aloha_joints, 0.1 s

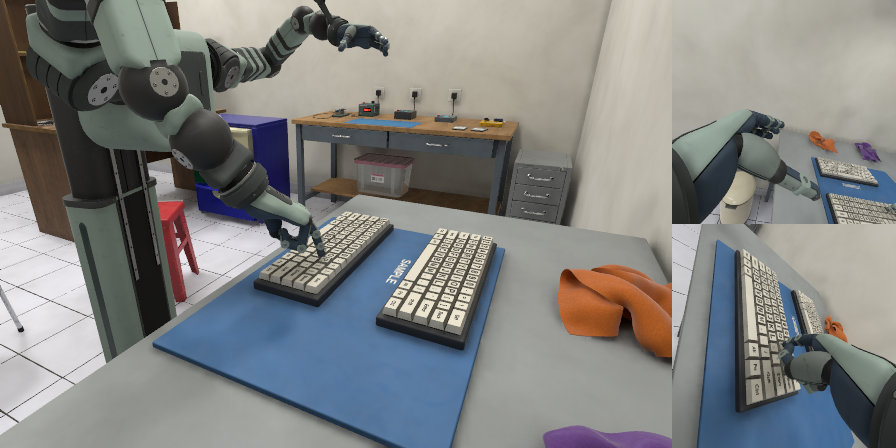R joints 143 25 -23 124 -29 4 -63, 436 -291 49, 0 0 -100, 85 52 0, 0, tips 27 66 79, 24 91 103, 5 34 54, -8 32 49. L joints 150 92 64 130 42 -9 -3, 447 222 343, 22 -88 -42, -98 -20 -9, 81, tips 13 10 103, 18 -89 104, 3 -89 105, -11 -90 102. Torso joints 687. Base. Camera 620 -776 311, -21 90 -37, 97 23 0
[2.614, 1.606, 1.118, 2.262, 0.740, -0.159, -0.046, 1.00, 0.013, 0.010, 0.103, 0.018, -0.089, 0.104, 0.003, -0.089, 0.105, -0.011, -0.090, 0.102, 2.499, 0.429, -0.408, 2.161, -0.512, 0.070, -1.098, 0.00, 0.027, 0.066, 0.079, 0.024, 0.091, 0.103, 0.005, 0.034, 0.054, -0.008, 0.032, 0.049, 0.687, 0.000, 0.000, 0.000]

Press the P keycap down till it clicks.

[2.614, 1.607, 1.118, 2.263, 0.740, -0.158, -0.046, 1.00, 0.013, 0.010, 0.103, 0.018, -0.089, 0.104, 0.003, -0.089, 0.105, -0.011, -0.090, 0.102, 2.498, 0.431, -0.409, 2.154, -0.513, 0.066, -1.098, 0.01, 0.027, 0.066, 0.079, 0.025, 0.092, 0.102, 0.005, 0.034, 0.054, -0.008, 0.032, 0.049, 0.687, 0.000, 0.000, 0.000]
